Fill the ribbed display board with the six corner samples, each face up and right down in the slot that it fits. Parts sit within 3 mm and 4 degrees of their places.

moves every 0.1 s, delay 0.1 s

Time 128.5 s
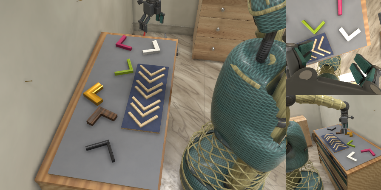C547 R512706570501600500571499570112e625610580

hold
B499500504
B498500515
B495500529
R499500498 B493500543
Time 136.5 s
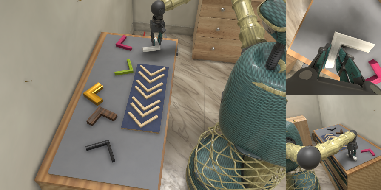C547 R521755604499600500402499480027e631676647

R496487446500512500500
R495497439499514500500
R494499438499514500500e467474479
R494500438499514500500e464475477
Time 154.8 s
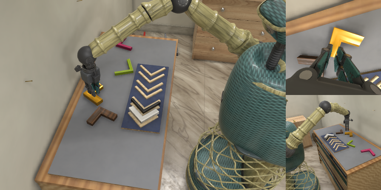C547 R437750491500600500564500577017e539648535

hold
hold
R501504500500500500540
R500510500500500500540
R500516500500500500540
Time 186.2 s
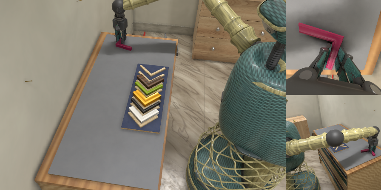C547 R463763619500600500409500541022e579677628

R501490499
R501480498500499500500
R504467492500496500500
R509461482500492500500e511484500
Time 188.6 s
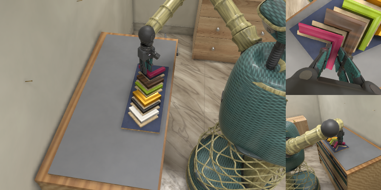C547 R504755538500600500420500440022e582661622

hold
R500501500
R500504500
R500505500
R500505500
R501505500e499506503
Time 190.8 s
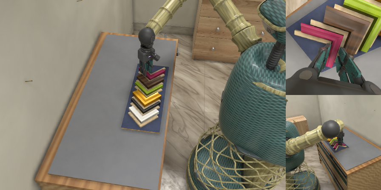C547 R504758538500600500420500440027e581662622

R502477499e508493501
R505472499e511492502
R510466499e515488502
R513462498e518486501
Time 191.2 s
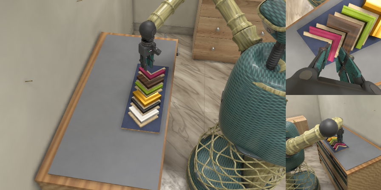C547 R506746538500600500420500440027e585659622

R514463498e517487501
R511470499e514490501
R507480499
R504490499
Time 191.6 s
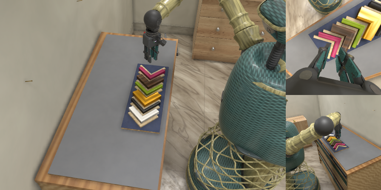C547 R511732538499600500420499440027e592654623

R501496499
hold
hold
R500500500500500500540
R500500500500500500540
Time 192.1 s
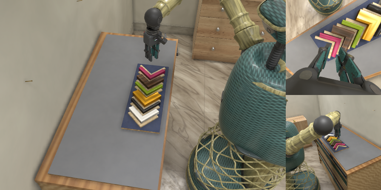C547 R512730538500600500420500440027e594652623

R500500500500500500540
R500500499500500500540
R500499499500500500540
R500499500500500500529
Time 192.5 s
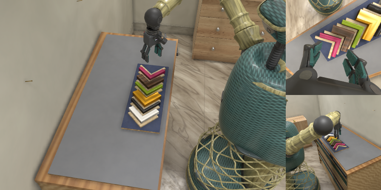C547 R512730538500600500420500440083e594652623

R500500500
hold
hold
hold
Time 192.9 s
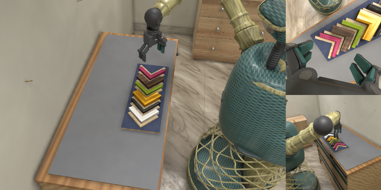C547 R512730538500600500420500440112e594652623

hold
hold
hold
hold
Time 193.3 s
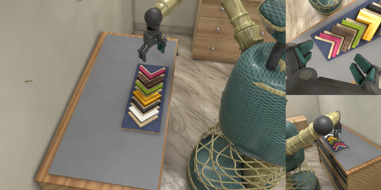C547 R512730538500600500420500440112e594652623

hold
hold
hold
hold
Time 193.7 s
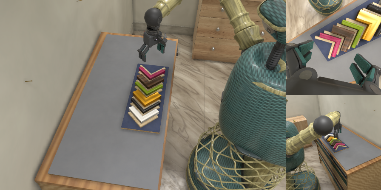C547 R512730538500600500420500440112e594652623

done
